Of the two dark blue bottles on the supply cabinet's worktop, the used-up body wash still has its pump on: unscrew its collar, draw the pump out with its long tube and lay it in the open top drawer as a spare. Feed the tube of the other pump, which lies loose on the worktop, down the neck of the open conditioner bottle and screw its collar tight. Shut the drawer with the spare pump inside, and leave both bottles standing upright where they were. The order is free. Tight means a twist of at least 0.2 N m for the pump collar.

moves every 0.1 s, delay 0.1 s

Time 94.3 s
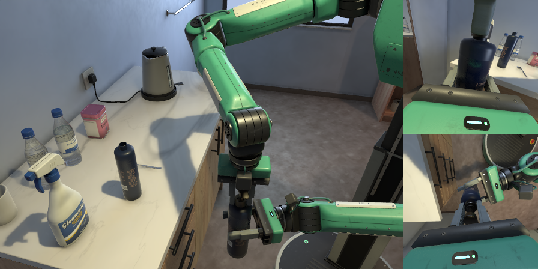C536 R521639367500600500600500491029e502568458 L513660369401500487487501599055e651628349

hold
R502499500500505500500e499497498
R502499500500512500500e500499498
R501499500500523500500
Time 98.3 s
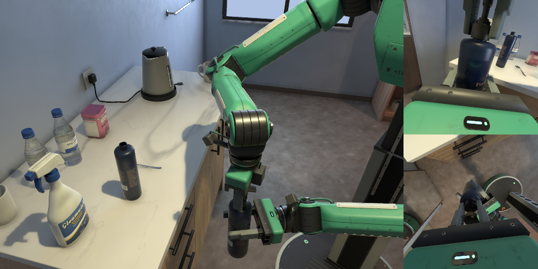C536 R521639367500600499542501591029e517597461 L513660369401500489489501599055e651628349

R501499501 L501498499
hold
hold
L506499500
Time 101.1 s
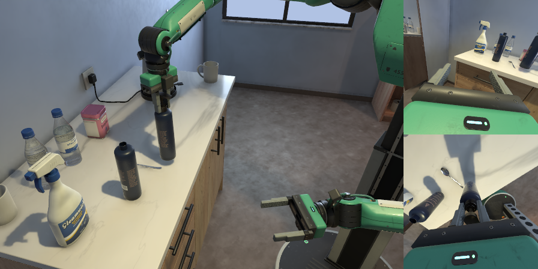C536 R465625453501600499565500576029e521541522 L540660372401500487487500599095e678634347

R473498543501504501500
R473497542500504500500
R472497542500504500500
R473498543501504501500
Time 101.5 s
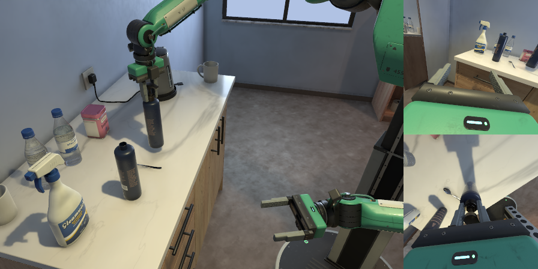C536 R453625471501600499569500572029e523535523 L540660372401500487487500599095e678634347

R473498543501504501500
R474498542500504501500
R475499539500504501500
R479502533501503501500
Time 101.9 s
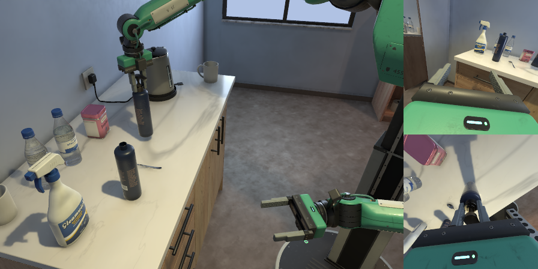C536 R440626489500600499573500568029e522537523 L540660372401500487487500599095e678634347

R485505525501502500500
R493508515500502500500
R498510507
R501508502
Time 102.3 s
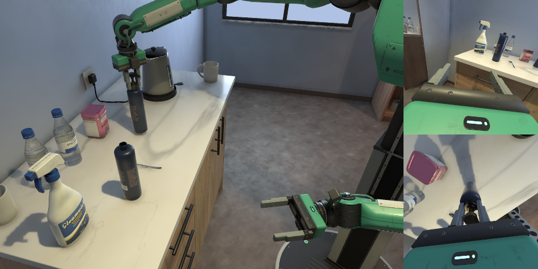C536 R434630498500600500576500565029e521545521 L540660372401500487487500599095e678634347

R503506500500500500540
R503501500500500500540
R503501500500500500540
R502500500500500500527
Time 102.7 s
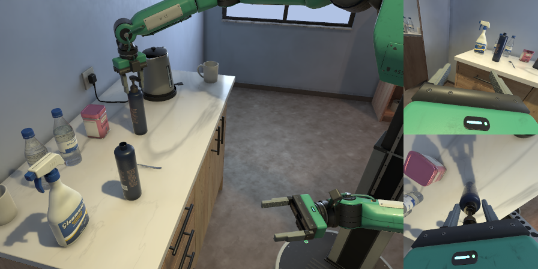C536 R434632498500600500576500566064e521547520 L541660372401500487487500599095e678634347

hold
hold
R502498500
hold
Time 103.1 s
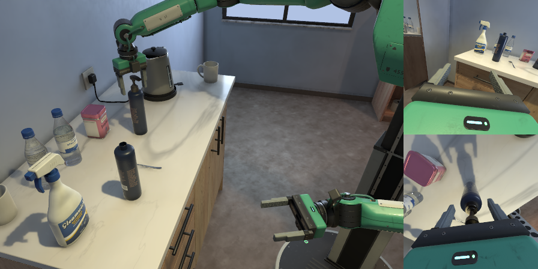C536 R434633498500600500576500566080e521548520 L540660372401500487487500599095e678634347

hold
hold
R502495500
R502489500
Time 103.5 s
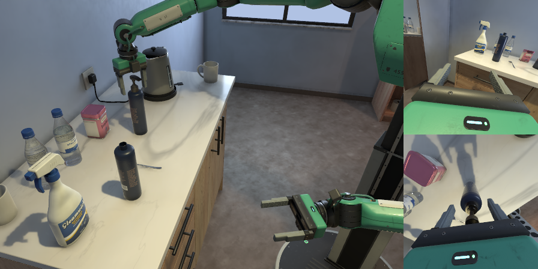C536 R434633498500600500576500566080e521548520 L540660372401500487487500599095e678634347

R502481500
R502473500
R503465499
R503461499
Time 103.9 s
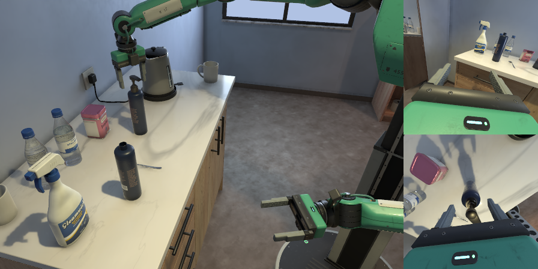C536 R434624498500600500576500565080e521544521 L540660372401500487487500599095e678634347

R502463499
R502469500
R502478500
R502486500
